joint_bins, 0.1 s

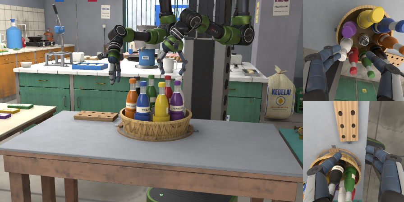R joints 21 -19 113 29 -66 131, 390 -286 953, 0 0 -100, -92 -39 0, 58, tips 0 -38 145, 12 37 146, -12 37 147. L joints -23 -10 118 23 -74 145, 406 41 1026, 1 -1 -100, 53 -85 1, 60, tips 0 39 145, 12 -38 146, -12 -38 146. Torso joints 816. Base. Camera 1627 663 1210, -84 -50 -23, -51 86 1

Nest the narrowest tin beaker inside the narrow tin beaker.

128 128 128 128 128 128 118 128 128 128 128 128 128 128 128 128 140 120 136 130 127 126 122 128 128 128 128 128 128 128 128 128 128 128 128 128
